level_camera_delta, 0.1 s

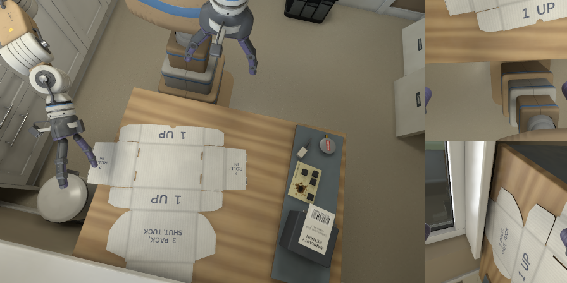R -324 583 84, 19 47 -86, -1 88 47, 126, tips 0 -74 146, 0 74 147. L 37 407 302, 0 100 -1, -98 0 21, 126, tips 0 75 146, 0 -74 147. Base. Camera 1547, 4 96 28, 100 -5 0

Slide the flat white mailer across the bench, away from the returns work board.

R499502498500500500500t500503500i500497500 L500506494498499501500t500494500i500506500
